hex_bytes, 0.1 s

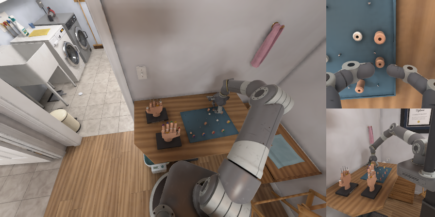R 449 845 616, -1 100 2, -6 -2 100, 19, tips 0 -22 158, 30 125 157, 0 20 160, -30 125 157. Base. Head 20 54. Camera 879, 0 81 59, 100 0 0

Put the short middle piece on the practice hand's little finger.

800800800800800800E08800800800800800800800800800800800800800800800800800
